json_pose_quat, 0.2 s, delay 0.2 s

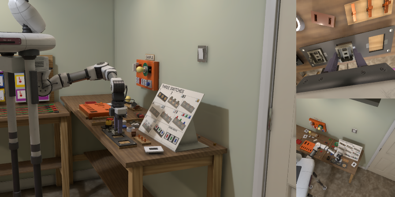R 419 -484 903, 0 0 -100, -34 -94 0, 47. Base. Camera -575 -1770 1348, 67 72 -17, 73 -68 1
{"arm": {"position": [0.419, -0.484, 0.903], "rotation": [0.001, -0.985, 0.170, 0.001], "gripper": 0.047}, "base": [0.000, 0.000, 0.000]}

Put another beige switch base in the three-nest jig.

{"arm": {"position": [0.419, -0.483, 0.877], "rotation": [-0.001, -0.986, 0.166, -0.003], "gripper": 0.038}}
